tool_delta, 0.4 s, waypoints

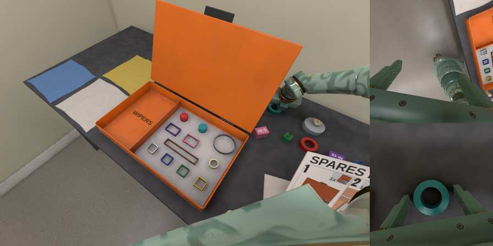R 413 601 516, 11 94 31, 94 0 -34, 83. L -463 215 192, 0 100 0, 96 0 30, 110. Base. Head -17 54. Camera 616, 0 81 58, 100 0 0

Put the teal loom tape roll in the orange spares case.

R501500501500500501494 L500500500 B500500500 E501500
